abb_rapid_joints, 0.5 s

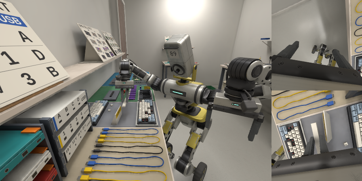R joints 142 48 -118 106 -58 76 10, 434 -175 917, 25 21 -95, 66 -75 1, 17. L joints 150 55 -126 90 -58 106 -140, 400 340 954, 0 0 -100, 19 -98 0, 110. Torso joints 164. Base. Camera 865 384 1239, -64 -68 -35, -72 69 -4
T_ROB_R: MoveAbsJ [142.0,47.7,-117.8,105.5,-58.5,75.7,9.5], vmax, fine, tool0;
T_ROB_R: g_MoveTo 16.5;
T_ROB_L: MoveAbsJ [150.2,54.9,-126.5,89.7,-58.4,106.2,-140.2], vmax, fine, tool0;
T_ROB_L: g_MoveTo 110.0;
Set_torso [164.2];
Set_base [0.0,0.0,0.0];

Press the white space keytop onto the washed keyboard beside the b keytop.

T_ROB_R: MoveAbsJ [148.5,43.3,-114.1,130.1,-56.9,65.0,34.6], vmax, fine, tool0;
T_ROB_R: g_MoveTo 13.8;
